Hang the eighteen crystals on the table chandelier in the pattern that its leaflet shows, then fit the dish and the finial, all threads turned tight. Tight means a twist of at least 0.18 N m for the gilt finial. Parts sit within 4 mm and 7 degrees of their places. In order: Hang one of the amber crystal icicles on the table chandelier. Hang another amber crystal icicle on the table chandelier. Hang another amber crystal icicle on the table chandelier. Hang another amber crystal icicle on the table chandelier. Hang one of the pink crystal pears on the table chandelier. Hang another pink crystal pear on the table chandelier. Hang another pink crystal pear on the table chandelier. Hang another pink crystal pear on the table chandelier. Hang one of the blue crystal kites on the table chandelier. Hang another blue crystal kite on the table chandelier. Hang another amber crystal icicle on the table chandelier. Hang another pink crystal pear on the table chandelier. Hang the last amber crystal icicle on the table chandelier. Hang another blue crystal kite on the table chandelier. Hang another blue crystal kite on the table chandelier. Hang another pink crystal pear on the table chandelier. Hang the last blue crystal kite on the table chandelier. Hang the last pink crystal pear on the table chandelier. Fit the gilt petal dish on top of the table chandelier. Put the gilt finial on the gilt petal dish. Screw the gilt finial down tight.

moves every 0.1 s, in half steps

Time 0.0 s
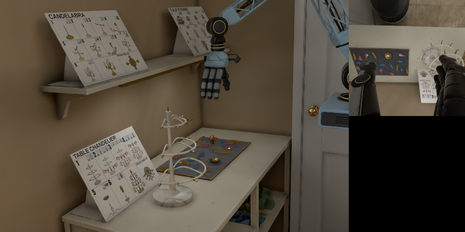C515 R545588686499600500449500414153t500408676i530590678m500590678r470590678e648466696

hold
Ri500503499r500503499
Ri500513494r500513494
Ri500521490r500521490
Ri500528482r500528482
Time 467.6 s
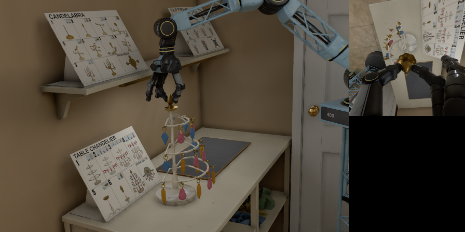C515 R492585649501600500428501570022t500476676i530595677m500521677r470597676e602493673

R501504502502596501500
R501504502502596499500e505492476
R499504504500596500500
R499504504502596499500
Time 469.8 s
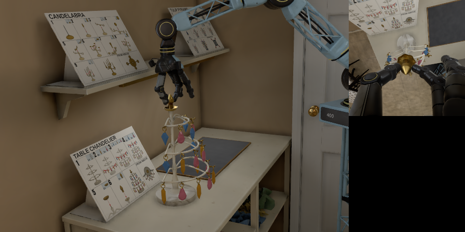C515 R492586649500600500562500578027t500472677i530595677m500523677r470597676e604490659

R501500504498406501500t500494499i500516491m500506500r500514492
R501500502498406501500i500520488m500505500r500520487
R500498500498408501500i500520487m500503501r500520487
R498498501498408501500t500499500i500515489r500514490e495508533
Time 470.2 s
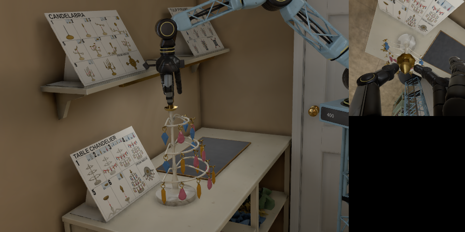C515 R492586649500600500500500600038t500467676i530612666m500528677r470614665e603491664

R498500501498408501500t500501500i500510492r500509493
R499500502498408501500t500502500i500507495r500505496
R499500498500408500500i500505497
R499500498500408500500i500503498r500502498e494510531
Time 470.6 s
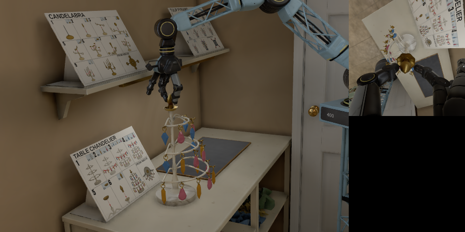C515 R492586649500600500438500579038t500468676i530624658m500529678r470623659e602492670

R498500501498408501500i500501499r500502498
R499500502498408501500
R500500500498408501500i500502498r500503497
R499500496500408500500
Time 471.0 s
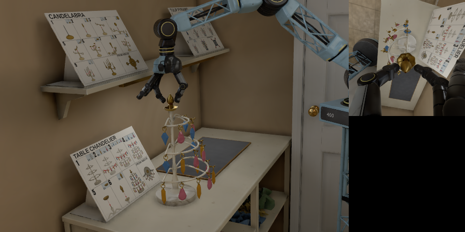C515 R491586649500600500403500524037t500469676i530622659m500529678r470622659e601494676

R499498498500408500500e494518529
R498500501498408501500
R500500500498408501500i500503497
R499500498500406500500
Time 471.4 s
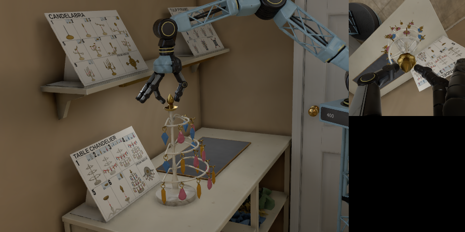C515 R491586649500600500409500459037t500469676i530623659m500529678r470622659e600498682

R501500496500406500500
R499500498500408500500e492520529
R500500500500408500500
R502500499500408500500
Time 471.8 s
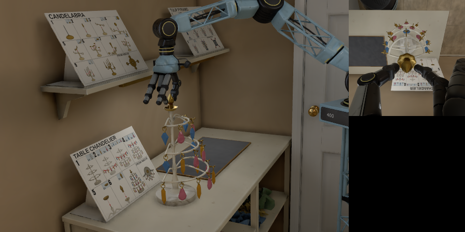C515 R491586649500600500455500411037t500469676i530622659m500529678r470622659e599501687

R501500498498408501500
R501498498498408501500
R502500501500408500500e491524528
R502502499500408500500
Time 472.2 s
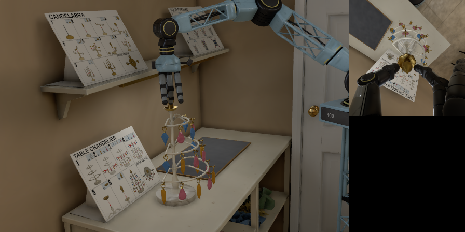C515 R491586648500600500519500402037t500469676i530622659m500529678r470622659e598505692

R500500500500408500500
R502498499500408500500
R502500499500408500500e492522523
R502500499500408500500
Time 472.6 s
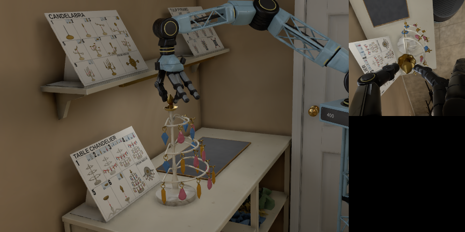C515 R492586648500600500576500435037t500469676i530622659m500529678r470622659e596509697

R501502502498408501500
R502500499498408501500e488536529
R502500501500428500500e484546532
R501500502500462500500
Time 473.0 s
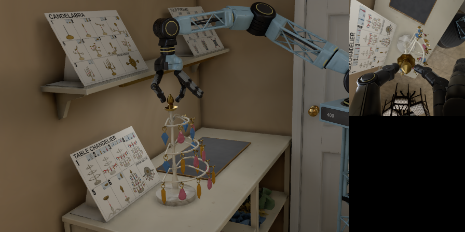C515 R492586649500600500600500491037t500469676i530622659m500529678r470622659e594516703

R500500500
hold
hold
hold
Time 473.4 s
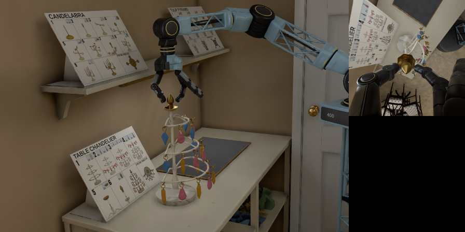C515 R492586649500600500600500496037t500469676i530622659m500529678r470622659e594517703

hold
R500500500
hold
hold
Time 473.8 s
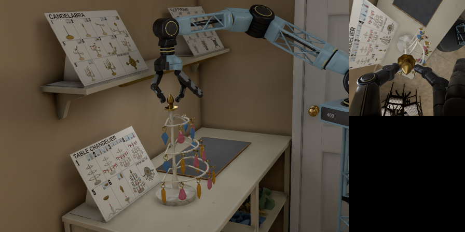C515 R492586649500600500600500495037t500469676i530622659m500529678r470622659e594517703

hold
hold
Rt500503500i500503498m500496500r500503497
Rt500504500m500495500
Rt500504500m500495500
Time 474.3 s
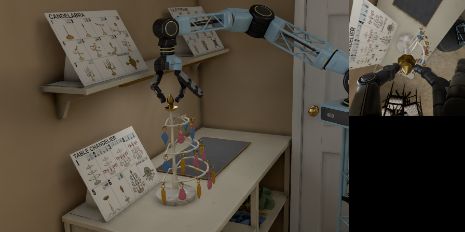C515 R492586649500600500600500495033t500471676i530623658m500526678r470622660e594517703

R502500499t500504500m500494500r500503497
Rt500504500m500495500
R500500500500502500500t500504500m500494500
Rt500501500m500498499
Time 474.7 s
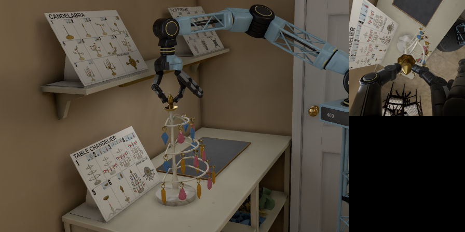C515 R492586649500600500600500495025t500474676i530625657m500522679r470621660e594517703

Rt500503499i500498502m500494497r500502498
R500502500t500505498i500493506m500489496r500499501
R500502500500506500500t500507497m500487495r500494504
R500502500500536500500t500506498i500492506r500492506
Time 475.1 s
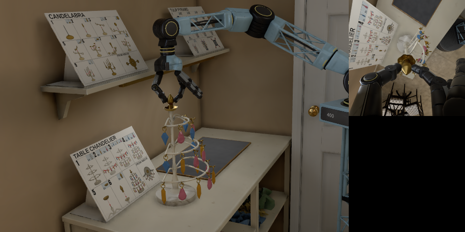C515 R492586649500600500600500493023t500475675i530620661m500521678r470618662e594517703

R499502498500570500500t500506498i500492506r500492506e513462473
R499500498502588499500i500492506m500488496r500492505
R499500498502592499500i500492505r500492505
R499500498500592500500i500492505r500493504
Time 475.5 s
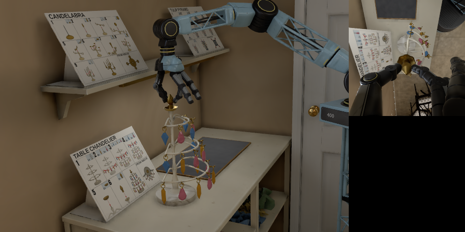C515 R492586649500600500581500441023t500475675i530611668m500521678r470608670e596510698

R498500499500592500500i500492505r500492505e506478479
R498500499502592499500i500492505r500492504
R498500499502590499500i500492505
R498500499500590500500e506482479
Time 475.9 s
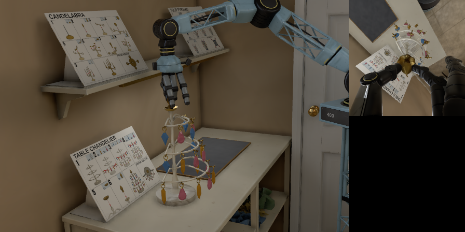C515 R492586648500600500528500404023t500475675i530601673m500521678r470599675e597505693

R496500499500592500500i500495502r500496502
R496500501500592500500
R496500501502594501500e505482476
R496502501502594499500i500498501
